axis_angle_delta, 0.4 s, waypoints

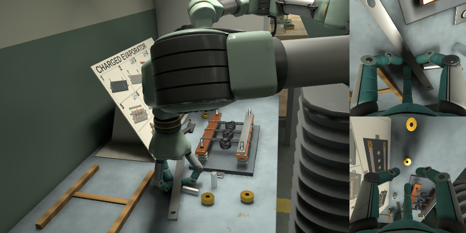R 498 -232 965, 0 0 -100, -95 32 0, 40, tips 0 -28 147, 25 14 147, -24 14 147. L 491 164 850, 0 0 -100, -98 -21 0, 23, tips 0 27 133, 18 -10 132, -9 -6 133. Base. Camera 272 738 1289, 31 -87 -39, -95 -30 -8

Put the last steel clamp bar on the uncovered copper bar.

right position: 0.0 0.0 0.0; thumb: 0.0 0.1 0.0; index: 0.0 0.0 0.0; middle: 0.0 0.0 0.0
left position: 0.0 -0.1 -0.1; rotation: -0.52 0.79 -0.31 0.1; gripper: 0.0; thumb: 0.0 -2.0 -1.1; index: -2.1 1.2 -1.5; middle: 1.9 1.3 -1.9
base: 0.0 0.0 0.0
